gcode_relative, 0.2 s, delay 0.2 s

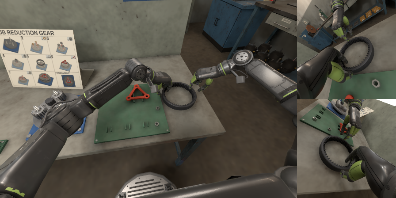R 499 -327 41, 6 17 -98, 33 92 18, 17, tips 15 24 124, 15 69 125, 6 44 74, -10 40 66, -22 39 59. L 499 -157 44, 7 -15 -99, -32 93 -17, 17, tips 15 -24 124, 15 -69 125, 6 -44 75, -10 -40 66, -22 -39 60. Base. Head -9 50. Camera 99 -15 488, 63 -10 -77, -16 -99 0

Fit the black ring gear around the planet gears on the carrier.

T1 G91 G1 X0.1 Y-0.2 Z-8.5 A0.0 B0.0 C0.0 S16.5
T2 G91 G1 X0.3 Y0.6 Z-8.5 A0.0 B0.0 C0.0 S17.4
